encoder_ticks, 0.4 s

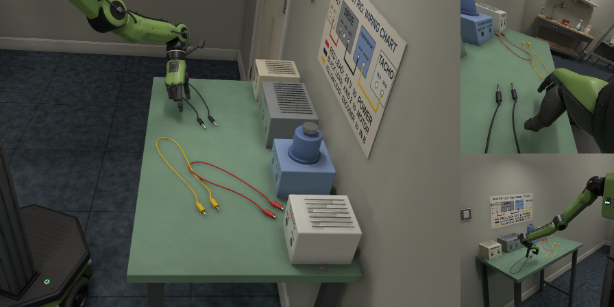R joints 23 30 41 -99 158, 333 -533 55, -1 -26 -97, -99 -10 4, 49, tips 15 3 125, 15 91 125, 6 44 74, -10 40 66. Torso joints 896. Base. Camera -915 -1014 857, 78 19 -60, 30 -95 9
2304,2392,2513,925,3846,49,15,3,125,15,91,125,6,44,74,-10,40,66,896,0,0,2048

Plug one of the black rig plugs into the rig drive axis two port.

2303,2393,2514,922,3850,49,15,3,125,14,90,125,6,44,75,-10,40,67,896,113,-9,1947
